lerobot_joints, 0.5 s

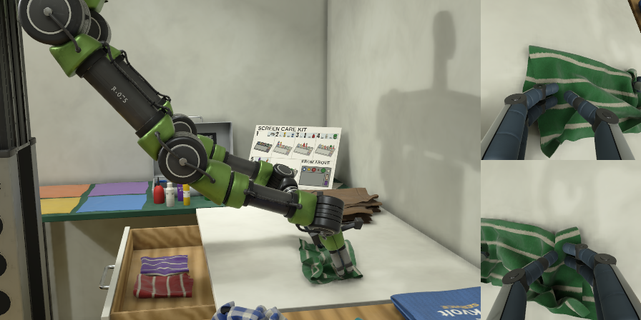R joints 1 33 39 65 -66 56, 718 -105 827, 39 27 -88, 2 -96 -29, 8, tips 0 -13 145, 12 11 147, -12 12 147. L joints 1 34 34 68 -69 38, 723 88 829, 49 -34 -80, -24 -94 25, 8, tips 0 13 146, 12 -12 146, -12 -12 146. Torso joints 699. Base. Camera 292 -1324 1326, 14 98 -17, 99 -14 -2
{"right_j1.pos": 1.4, "right_j2.pos": 33.3, "right_j3.pos": 38.6, "right_j4.pos": 65.2, "right_j5.pos": -66.4, "right_j6.pos": 55.9, "right_grip.pos": 6, "right_thumb_x.pos": 0.0, "right_thumb_y.pos": -13.1, "right_thumb_z.pos": 145.3, "right_index_x.pos": 11.5, "right_index_y.pos": 11.4, "right_index_z.pos": 146.6, "right_middle_x.pos": -11.5, "right_middle_y.pos": 11.8, "right_middle_z.pos": 146.8, "left_j1.pos": 1.0, "left_j2.pos": 34.2, "left_j3.pos": 34.3, "left_j4.pos": 68.4, "left_j5.pos": -68.9, "left_j6.pos": 37.8, "left_grip.pos": 6, "left_thumb_x.pos": 0.0, "left_thumb_y.pos": 13.0, "left_thumb_z.pos": 145.8, "left_index_x.pos": 11.5, "left_index_y.pos": -12.0, "left_index_z.pos": 146.4, "left_middle_x.pos": -11.5, "left_middle_y.pos": -11.8, "left_middle_z.pos": 146.5, "t1.pos": 698.5, "forward.pos": 0.0, "left.pos": 0.0, "turn_left.pos": 0.0}

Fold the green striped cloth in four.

{"right_j1.pos": 1.3, "right_j2.pos": 34.4, "right_j3.pos": 35.8, "right_j4.pos": 65.9, "right_j5.pos": -65.7, "right_j6.pos": 54.3, "right_grip.pos": 6, "right_thumb_x.pos": 0.0, "right_thumb_y.pos": -13.3, "right_thumb_z.pos": 145.4, "right_index_x.pos": 11.5, "right_index_y.pos": 11.7, "right_index_z.pos": 146.7, "right_middle_x.pos": -11.5, "right_middle_y.pos": 12.2, "right_middle_z.pos": 146.9, "left_j1.pos": 1.0, "left_j2.pos": 34.7, "left_j3.pos": 33.2, "left_j4.pos": 68.6, "left_j5.pos": -68.7, "left_j6.pos": 37.3, "left_grip.pos": 6, "left_thumb_x.pos": 0.0, "left_thumb_y.pos": 13.2, "left_thumb_z.pos": 145.9, "left_index_x.pos": 11.5, "left_index_y.pos": -11.2, "left_index_z.pos": 145.6, "left_middle_x.pos": -11.5, "left_middle_y.pos": -12.1, "left_middle_z.pos": 146.6, "t1.pos": 698.5, "forward.pos": 0.0, "left.pos": 0.1, "turn_left.pos": 0.0}
